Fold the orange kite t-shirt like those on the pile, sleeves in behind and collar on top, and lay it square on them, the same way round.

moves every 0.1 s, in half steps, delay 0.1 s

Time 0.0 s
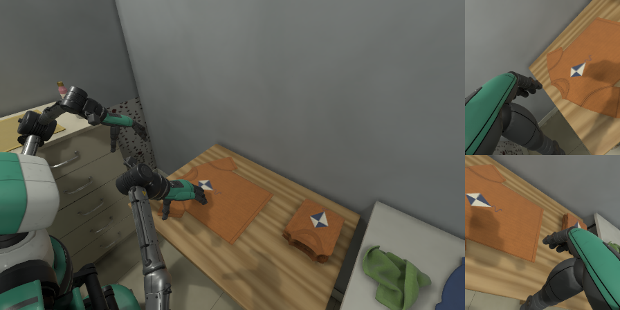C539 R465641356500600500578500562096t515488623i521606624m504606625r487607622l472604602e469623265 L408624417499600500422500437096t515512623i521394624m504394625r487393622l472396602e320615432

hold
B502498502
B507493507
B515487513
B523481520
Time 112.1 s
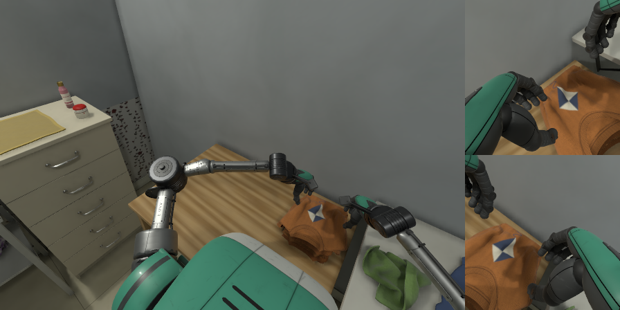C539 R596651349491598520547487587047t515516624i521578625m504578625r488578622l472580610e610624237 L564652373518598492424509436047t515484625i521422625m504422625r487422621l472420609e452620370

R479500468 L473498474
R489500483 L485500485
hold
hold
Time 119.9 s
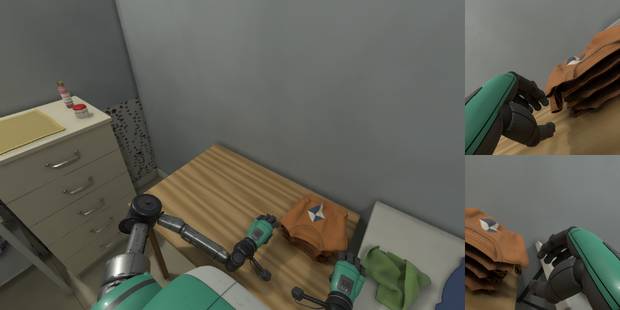C539 R588677326542569559540428557036t515521625i521572625m504572625r488573622l473573609e600647210 L544694369550568554454573450028t515475624i521432625m504432625r488431621l472429609e432649357

R492460493499500502500t500499500i500501500m500501500r500501500 L506508501
R491458491496500503500t500498500i500502500m500502500r500502500l500503500 L507506504
R490456490496500503500t500499500i500501500m500501500r500501500l500501500 L507506504501500498500
R488456489496500503500t500497500i500502500m500503500r500502500l500502500 L508504502
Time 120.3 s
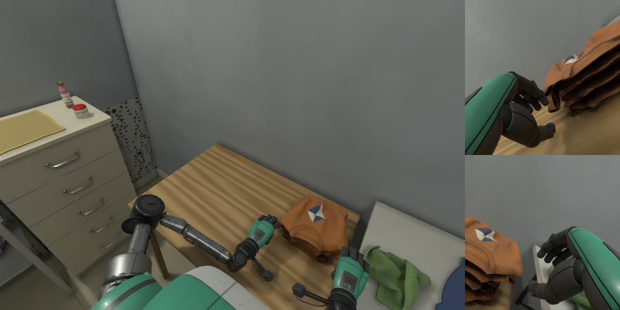C539 R587668325540571558541429558039t515520625i521574625m504574625r488575622l472577609e600643209 L545695369549568555454574450029t515475624i521431626m504431625r488430621l472428609e434650357

R489454487t500499500i500501500m500501500r500501500l500501500 L506504501
R490452485497498501500t500497500i500502500m500502500r500503500l500502500e498474487 L507504504
R489450483496498503500t500499500i500501500r500501500l500501500e496470486 L507506504
R488448480496500503500t500497500i500503500m500503500r500503500l500502500 L507504504
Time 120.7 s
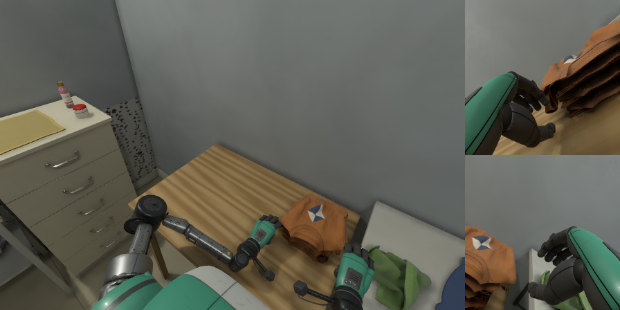C539 R584658322539573557542431559043t515517625i521576625m504576625r488577622l472579609e599639206 L547696370550567555455574450029t515475624i521431626m504431625r488430621l472428609e436651357

R488448480496500503500i500502500m500502500l500502500 L507504504
R493464484
R497484494
hold
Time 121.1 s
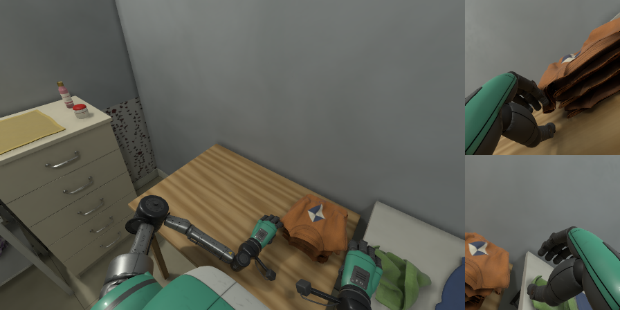C539 R582649318538574555543433561048t515515625i521578625m504578625r488579622l473581609e599634203 L548697371550567555455574450029t515475624i521431626m504431625r488430621l472428609e437651357

hold
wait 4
L506500506
L510500510501500498500
L512500511
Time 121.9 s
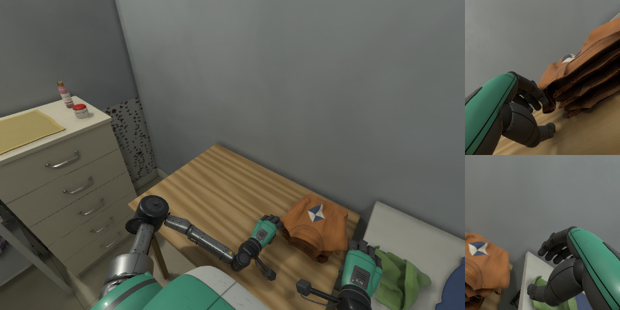C539 R582649318538574555543433561048t515515625i521578625m504578625r488579622l473581609e599634204 L549697371550567555455574450029t515475624i521431625m504431625r488430621l472428609e438652358

L510500510
R498498499 L510500510
L509502509501500498500
L507502508
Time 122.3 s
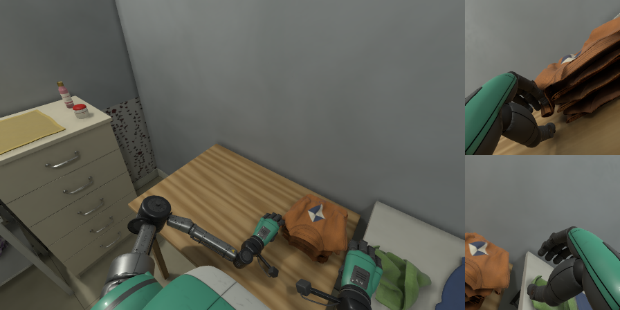C539 R582649318538574555543433561048t515515625i521578625m504578625r488579622l473581609e599634204 L551697374550567555455575451029t515475624i521431625m504431625r488430621l472428609e439652358

L505500507t500499500i500501500r500502500l500502500
L506500506t500495499i500503499m500501500r500506500l500506500
L504502505t500498500i500503500m500502500r500502500l500502500
L504502505t500496500i500502500m500501500r500505500l500504500e506494501
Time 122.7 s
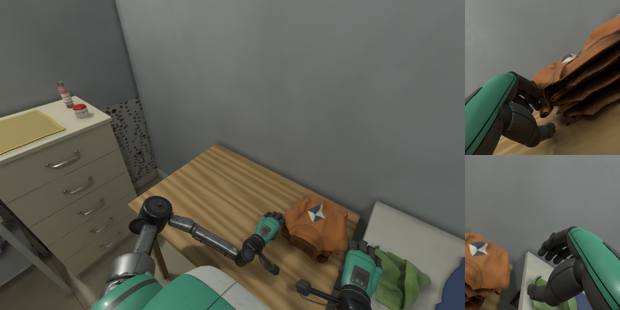C539 R582649318538574555543433561048t515515625i521578625m504578625r488579622l473581609e599634204 L552698375551566556456575451025t515473624i521433625m504432625r488434621l472432609e440653358

L504502505t501490498i500505499m500503499l500503500
L504500505t500500501i500501500m500501500r500502500l500502500
L503502504t501493498i500505499m500503499r500503500l500503500
Lt499502501i500500501m500501501r500501500l500501500
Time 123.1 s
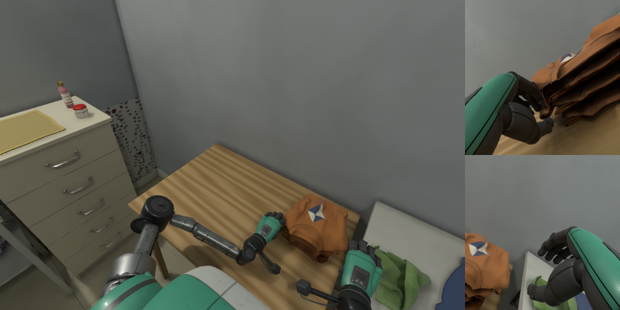C539 R582649318538574555543433561048t515515625i521578625m504578625r488579622l473581609e599634204 L553698376551566556456575451018t515468624i521436625m504434625r488437621l472435609e441652358

L502500501t500497499i500501500r500502500l500502500
L502500501t501489497i500504499m500502500l500502500
Lt500500501i500502500m500504500l500501500
Lt500497499i500503499m500502499r500503500l500503500
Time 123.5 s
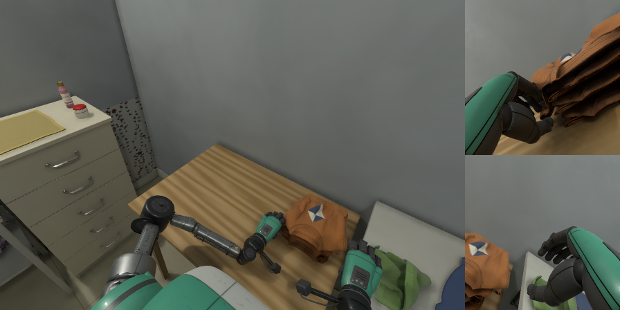C539 R582649318538574555543433561048t515515625i521578625m504578625r488579622l473581609e599634204 L553698377551566556456575451012t516464623i521439625m504435625r488439621l472437609e442652358

L500500500t501490496i499507498m500505498r500504500l500503500
Lt502480492i499511496m500506498r500504500l501504500
L502500501t502480491i499511496m500506498
Lt503480490i500513495m500505498
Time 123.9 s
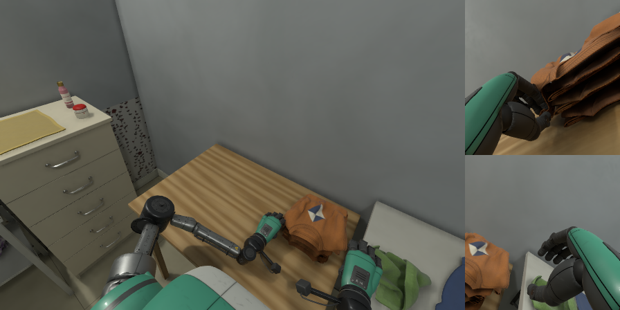C539 R582649318538574555543433561048t515515625i521578625m504578625r488579622l473581609e599634204 L554698377551566556456575451000t516456621i520443624m504442623r488443621l472441609e442652358

L501500503t503479489i500515494m501504498r500501500l500501500
Lt503479489m501504499
Lt503478488i498517493m500504499r500502500l500502500
Lt503478488m500504499
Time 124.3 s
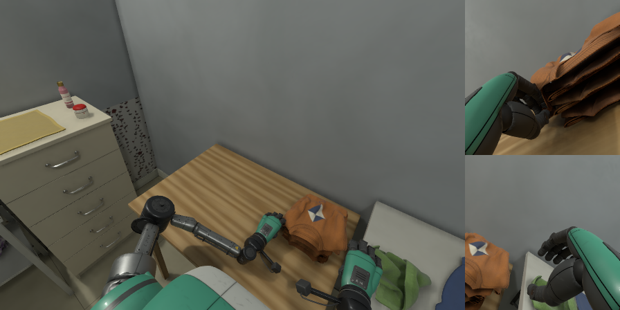C539 R582649318538574555543433561048t515515625i521578625m504578625r488579622l473581609e599634204 L554699377551566556456575451000t517454620i522442624m505445623r488444621l473442609e442652358

Lt503477488i498518493m500504499r500502500
Li500519493l500501500
Lt504477487m500505498r500501500l500501500
Lt504476487i500520492r500501500l500502500
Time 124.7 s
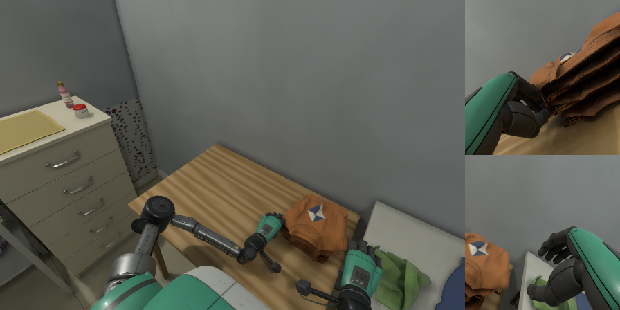C539 R582649318538574555543433561048t515515625i521578625m504578625r488579622l473581609e599634204 L554699377551566556456575451000t516453621i521441625m504446623r488446622l473444609e442652358

Li499521492m501505498r500501500
Lm501505498r500501500
Lr500501500l500501500
Lt503477487m500506498r500502500l500501500
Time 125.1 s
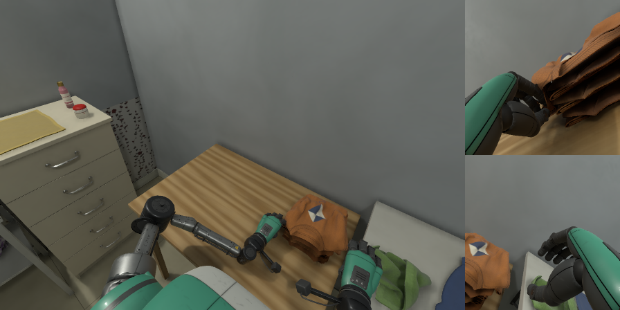C539 R582649318538574555543433561048t515515625i521578625m504578625r488579622l473581609e599634204 L554699377551566556456575451000t517451620i527443626m505446623r488447622l473446609e442652358

hold
Lt503477487l500501500
Li492519492m500506497r500501500l500501500
hold
Li493520491m501507497l500501500
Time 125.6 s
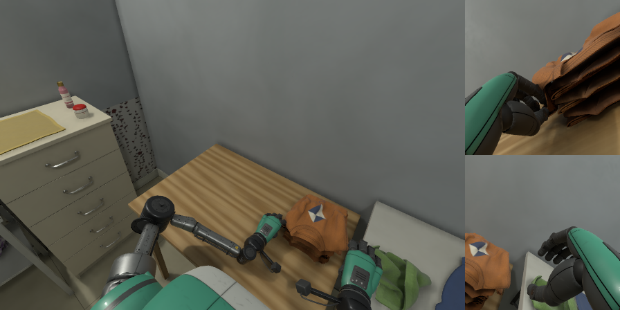C539 R582649318538574555543433561048t515515625i521578625m504578625r488579622l473581609e599634204 L554699377551566556456575451000t515450620i525443626m503447624r488450622l472447609e442652358

Li495521491
Lt505477487
Li499523490
hold
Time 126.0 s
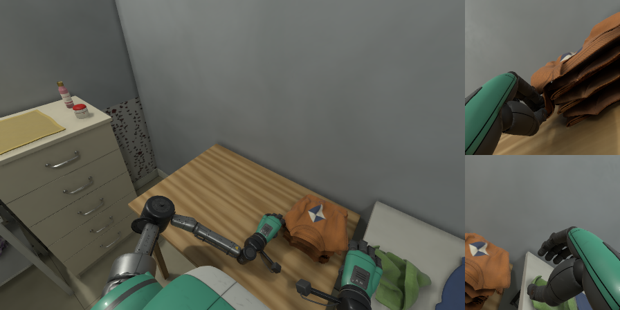C539 R582649318538574555543433561048t515515625i521578625m504578625r488579622l473581609e599634204 L554699377551566556456575451000t514450620i519441626m504447624r488450622l472448609e442652358

Lr500501500
hold
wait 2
L497498498
L492496498
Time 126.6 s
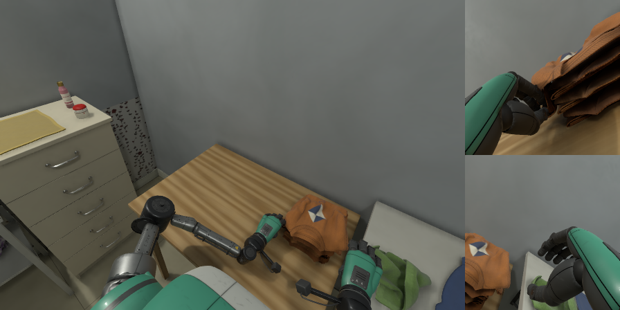C539 R582649318538574555543433561048t515515625i521578625m504578625r488579622l473581609e599634204 L554699377551566556456575451000t516449620i524442626m505446625r488451622l472448609e442652358

L489492496
L485492494
L483492493
L485492494
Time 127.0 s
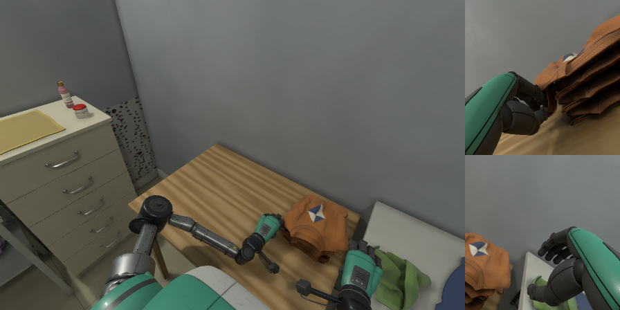C539 R582649318538574555543433561048t515515625i521578625m504578625r488579622l473581609e599634204 L552697376551566556456575451000t516449620i524442626m505446625r488451622l472448609e439652358

L487492495
L489496496
L495498497
hold
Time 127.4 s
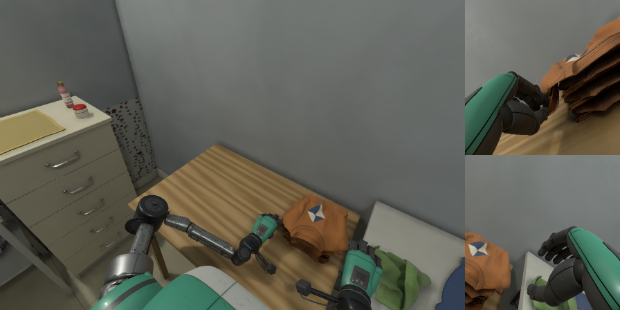C539 R582649318538574555543433561048t515515625i521578625m504578625r488579622l473581609e599634204 L549696375551566556456575451000t516449620i524442626m505446625r488451622l472448609e437651357

hold
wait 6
L494492503
L487486507
L486480508
